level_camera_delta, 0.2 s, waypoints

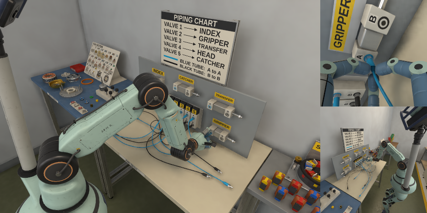R 253 722 816, 63 29 72, -31 95 -11, 10, tips 0 -14 132, 11 6 132, -10 6 132. Base. Camera 799, 0 55 84, 100 0 0

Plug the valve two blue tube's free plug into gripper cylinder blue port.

R496489496499500500516t500494501i507504501m493504501 B500500500
